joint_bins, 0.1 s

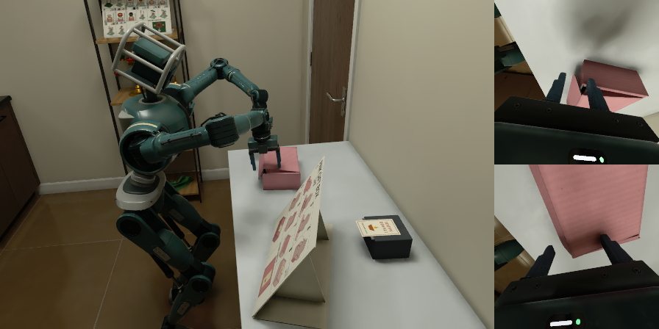R joints 112 22 -110 101 -78 74 -12, 450 -53 94, 11 0 -99, 99 -5 11, 87. L joints 116 52 -120 112 -62 58 -45, 424 157 86, -1 -40 -91, 100 -3 0, 40. Torso joints 350. Base. Camera 457 -1341 826, -6 87 -49, 100 4 -5

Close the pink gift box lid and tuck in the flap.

123 127 128 122 132 129 122 202 127 127 128 127 128 128 127 93 128 128 128 128
